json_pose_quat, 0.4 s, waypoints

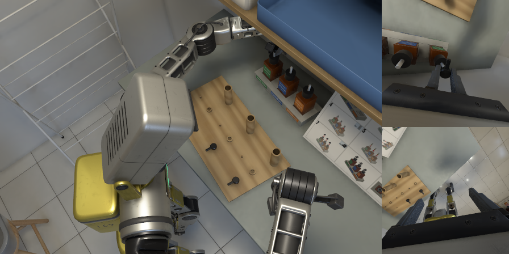R 379 -139 1209, 0 0 -100, 0 -100 0, 110. L 523 492 1034, -13 27 -95, -39 87 30, 24. Base. Camera 242 -325 2049, -6 48 -88, 98 -12 -13
{"right": {"position": [0.379, -0.139, 1.209], "rotation": [0.001, -1.000, 0.000, 0.000], "gripper": 0.110}, "left": {"position": [0.523, 0.492, 1.034], "rotation": [0.034, 0.205, -0.967, -0.148], "gripper": 0.024}, "base": [0.000, 0.000, 0.000]}

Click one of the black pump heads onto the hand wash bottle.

{"right": {"position": [0.379, -0.138, 1.209]}, "left": {"position": [0.522, 0.495, 1.031], "rotation": [0.003, 0.204, -0.979, -0.009], "gripper": 0.014}}
